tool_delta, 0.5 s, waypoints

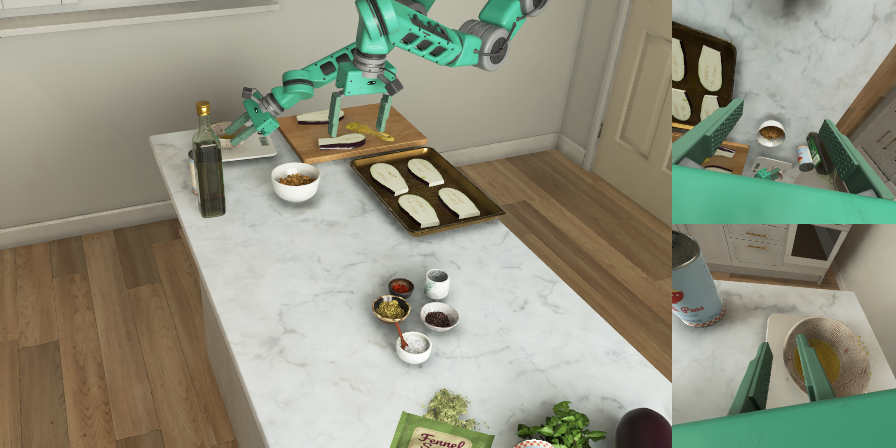R -277 890 1783, -78 61 -12, -41 -36 84, 32. L 56 654 1374, -12 99 4, -89 -9 -44, 104. Base. Camera 960, 1 55 84, 100 -2 0

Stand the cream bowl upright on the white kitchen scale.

R533497423500500500500 L500500500 B500500500
